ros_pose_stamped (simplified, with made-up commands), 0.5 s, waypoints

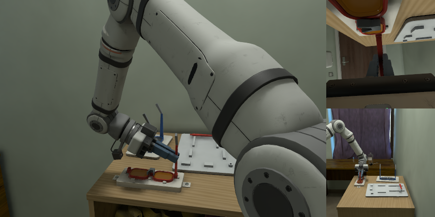R 499 -141 980, -60 -66 -45, 74 -67 1, 9. Base. Camera -61 241 1310, 82 -51 -27, -53 -85 0
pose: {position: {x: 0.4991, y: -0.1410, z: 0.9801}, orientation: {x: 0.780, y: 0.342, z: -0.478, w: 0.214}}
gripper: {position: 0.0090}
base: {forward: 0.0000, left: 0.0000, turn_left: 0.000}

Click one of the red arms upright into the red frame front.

pose: {position: {x: 0.4998, y: -0.1402, z: 0.9830}, orientation: {x: 0.780, y: 0.343, z: -0.479, w: 0.212}}
gripper: {position: 0.0000}
